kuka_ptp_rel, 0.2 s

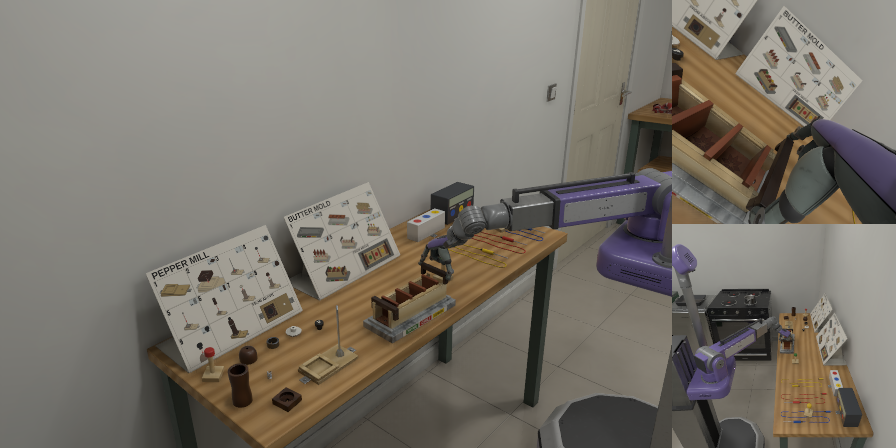R joints -52 88 107 -34 -69 66, 532 465 983, 2 1 -100, 99 -12 2, 59, tips 22 -5 121, 21 109 117, 6 30 89, -8 31 78, -18 32 71. Torso joints 699. Base. Camera -353 1833 1865, 63 -66 -40, -74 -67 -5

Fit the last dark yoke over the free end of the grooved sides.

PTP_REL {A1 0.21, A2 -0.39, A3 -1.3, A4 0.44, A5 0.94, A6 0.33}
GRIP(44.4)
